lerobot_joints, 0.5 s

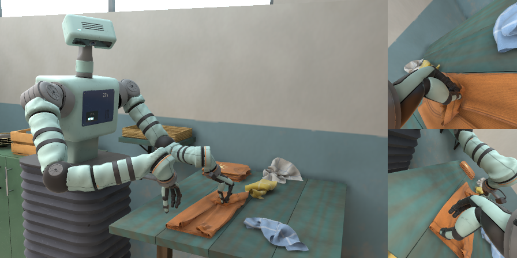R joints 39 32 -31 90 102 -94 -24, 463 -108 873, 0 0 -100, 0 100 0, 37, tips 13 15 104, 18 64 105, 3 64 105. L joints 45 6 -27 68 26 -115 120, 571 136 833, 0 -1 -100, -64 -77 1, 0, tips 13 -30 105, 18 -41 105, 4 -41 106. Torso joints 292. Base. Camera 985 -1119 1324, -40 90 -16, 91 41 3
{"right_j1.pos": 39.1, "right_j2.pos": 32.2, "right_j3.pos": -31.2, "right_j4.pos": 89.6, "right_j5.pos": 102.3, "right_j6.pos": -93.7, "right_j7.pos": -23.9, "right_grip.pos": 46, "right_thumb_x.pos": 12.7, "right_thumb_y.pos": 14.6, "right_thumb_z.pos": 104.3, "right_index_x.pos": 18.0, "right_index_y.pos": 64.2, "right_index_z.pos": 105.3, "right_middle_x.pos": 3.1, "right_middle_y.pos": 64.4, "right_middle_z.pos": 105.0, "left_j1.pos": 44.7, "left_j2.pos": 6.2, "left_j3.pos": -27.0, "left_j4.pos": 67.6, "left_j5.pos": 26.3, "left_j6.pos": -115.1, "left_j7.pos": 119.5, "left_grip.pos": 0, "left_thumb_x.pos": 12.9, "left_thumb_y.pos": -29.6, "left_thumb_z.pos": 104.7, "left_index_x.pos": 17.7, "left_index_y.pos": -41.1, "left_index_z.pos": 105.2, "left_middle_x.pos": 3.6, "left_middle_y.pos": -41.1, "left_middle_z.pos": 106.3, "t1.pos": 291.7, "forward.pos": 0.0, "left.pos": 0.0, "turn_left.pos": 0.0}

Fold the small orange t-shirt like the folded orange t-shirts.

{"right_j1.pos": 39.0, "right_j2.pos": 32.2, "right_j3.pos": -31.2, "right_j4.pos": 89.4, "right_j5.pos": 102.2, "right_j6.pos": -93.7, "right_j7.pos": -24.0, "right_grip.pos": 46, "right_thumb_x.pos": 12.9, "right_thumb_y.pos": 14.3, "right_thumb_z.pos": 104.3, "right_index_x.pos": 18.0, "right_index_y.pos": 64.2, "right_index_z.pos": 105.3, "right_middle_x.pos": 3.1, "right_middle_y.pos": 64.5, "right_middle_z.pos": 105.0, "left_j1.pos": 39.9, "left_j2.pos": 9.4, "left_j3.pos": -35.6, "left_j4.pos": 78.0, "left_j5.pos": 20.9, "left_j6.pos": -114.9, "left_j7.pos": 119.6, "left_grip.pos": 0, "left_thumb_x.pos": 18.9, "left_thumb_y.pos": -69.6, "left_thumb_z.pos": 80.8, "left_index_x.pos": 14.5, "left_index_y.pos": -15.1, "left_index_z.pos": 89.2, "left_middle_x.pos": 4.6, "left_middle_y.pos": -25.3, "left_middle_z.pos": 96.4, "t1.pos": 292.3, "forward.pos": 0.0, "left.pos": 0.2, "turn_left.pos": 0.0}
